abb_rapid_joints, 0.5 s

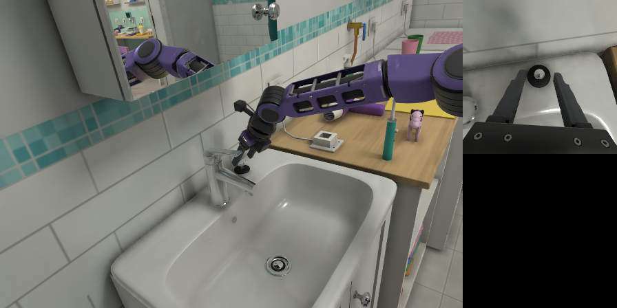R joints -143 -70 -125 58 -74 42 -145, 795 -196 887, 57 -15 -81, -25 -97 0, 46. Torso joints 78. Camera 282 410 1347, 59 -64 -49, -78 -62 -13
MoveAbsJ [-142.6,-70.4,-124.9,58.1,-74.4,41.6,-144.8], vmax, fine, tool0;
g_MoveTo 46.0;
Set_torso [78.0];

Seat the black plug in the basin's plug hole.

MoveAbsJ [-144.4,-73.4,-124.8,53.6,-74.5,41.5,-146.8], vmax, fine, tool0;
